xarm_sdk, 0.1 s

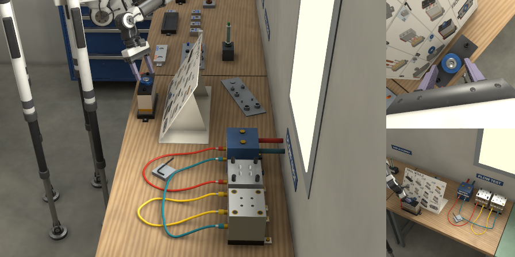R 328 -384 162, 19 -36 -91, -87 -49 1, 64. Base. Camera -67 -2181 1230, 25 76 -59, 95 -32 -1
arm.set_servo_cartesian([328.4, -384.1, 161.9, 179.3, -24.3, -60.1])
arm.set_gripper_position(495)
base.move(0.0, 0.0, 0.0)

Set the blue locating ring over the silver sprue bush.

arm.set_servo_cartesian([325.3, -367.4, 199.1, 176.8, -22.1, -59.6])
base.move(-0.1, -0.2, 0.0)
